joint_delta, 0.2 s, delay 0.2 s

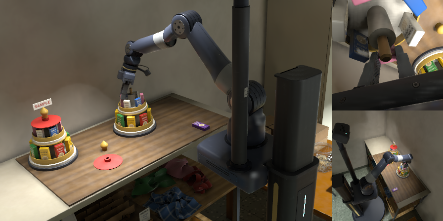R joints -14 52 58 21 62 -62, 637 214 178, 7 35 -93, -92 38 7, 27. Torso joints 588. Base. Camera -922 1008 890, 76 -50 -42, -57 -82 -6

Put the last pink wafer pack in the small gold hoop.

R470512473418518565495 B500500500
